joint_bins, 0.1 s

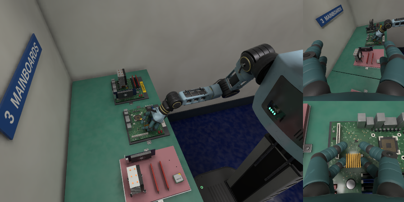R joints -14 24 5 108 21 -51 95, 494 -350 33, 68 -1 -73, -2 -100 0, 21, tips 19 -19 131, 19 19 131, -19 20 132, -19 -21 132. L joints 10 33 27 123 -73 86 -147, 425 224 418, 38 -91 -18, -88 -30 -36, 112, tips 19 66 131, 19 -66 131, -19 -66 131, -19 66 131. Torso joints 790. Base. Camera 611 205 813, -18 -67 -72, -96 27 -1

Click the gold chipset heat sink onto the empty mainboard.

128 128 128 128 128 128 128 78 128 125 128 128 131 128 128 131 129 128 125 128 128 128 128 128 128 128 128 255 128 128 128 128 128 128 128 128 128 128 128 128 128 128 128 128
